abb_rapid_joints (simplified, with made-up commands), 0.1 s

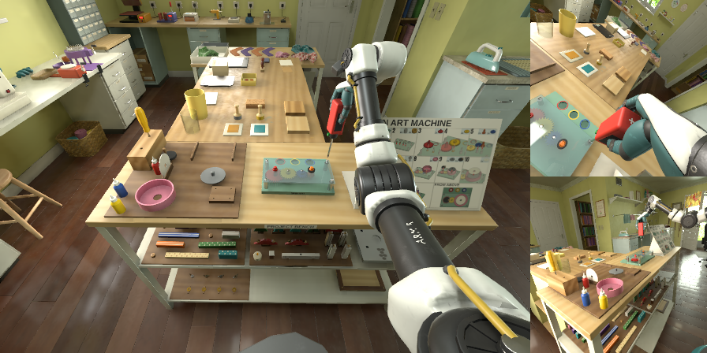R joints 62 34 63 25 -91 0, 606 -518 253, 1 7 -100, 97 -25 -1, 36, tips 15 21 124, 23 71 125, 7 72 125, -11 43 56, -22 42 51. Torso joints 390. Base. Head -23 42. Camera 77 -38 617, 67 -28 -69, -39 -92 0
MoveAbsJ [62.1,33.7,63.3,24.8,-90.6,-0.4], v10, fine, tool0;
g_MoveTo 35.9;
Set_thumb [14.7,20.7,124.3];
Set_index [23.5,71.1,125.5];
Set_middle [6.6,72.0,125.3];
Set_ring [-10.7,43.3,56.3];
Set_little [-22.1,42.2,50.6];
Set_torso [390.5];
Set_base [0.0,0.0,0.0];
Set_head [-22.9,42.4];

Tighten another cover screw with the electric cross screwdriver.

MoveAbsJ [59.8,34.1,65.1,25.8,-89.2,0.3], v100, fine, tool0;
g_MoveTo 21.2;
Set_thumb [18.6,54.8,112.2];
Set_index [21.9,54.0,120.5];
Set_middle [5.6,56.4,119.6];
Set_ring [-10.8,43.3,56.1];
Set_little [-21.7,42.3,50.7];
